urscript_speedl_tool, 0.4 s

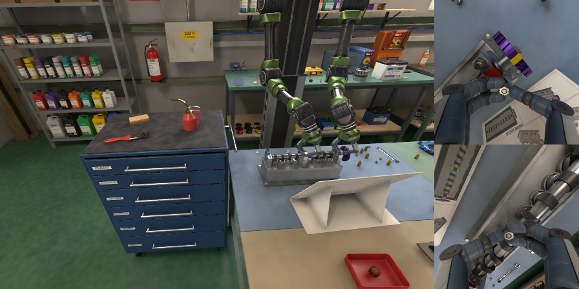R 449 648 858, 0 100 1, -73 0 69, 6, tips 0 -12 129, 12 11 130, -12 11 131. L 634 648 868, -1 100 1, 73 1 -69, 4, tips 0 11 128, 12 -11 130, -12 -8 129. Base. Camera 802, -1 56 83, 100 2 0

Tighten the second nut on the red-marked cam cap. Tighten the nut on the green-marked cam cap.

speedl(in_tool([-0.006, 0.007, -0.003, 0.01, 0.01, -2.08]), a=5) # right
rq_move(225) # right
set_thumb([0.000, -0.006, 0.000]) # right
set_index([0.000, 0.007, 0.000]) # right
set_middle([0.000, 0.007, 0.000]) # right
speedl(in_tool([0.006, -0.004, -0.004, -0.01, 0.01, -2.09]), a=5) # left
rq_move(229) # left
set_thumb([0.000, 0.007, 0.001]) # left
set_index([0.000, -0.006, 0.000]) # left
set_middle([0.000, -0.007, 0.000]) # left
set_base([0.000, 0.000, 0.000])
